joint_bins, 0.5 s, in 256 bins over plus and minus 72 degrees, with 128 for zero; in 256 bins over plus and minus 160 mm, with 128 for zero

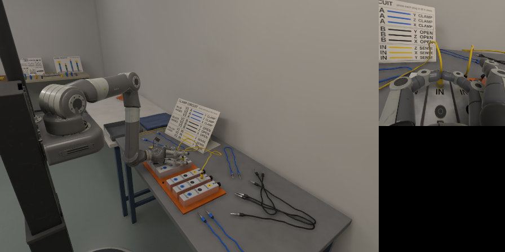R joints -33 85 -10 118 75 -115 147, 597 56 951, 98 -13 -14, -12 -99 5, 0, tips 0 -14 160, 30 94 176, 0 8 162, -30 94 176. Torso joints 983. Base. Camera -30 -865 1619, 56 72 -41, 80 -60 3

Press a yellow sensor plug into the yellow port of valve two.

128 127 128 129 126 130 125 0 128 128 127 128 128 128 128 128 128 128 128 128 128 128 128 128
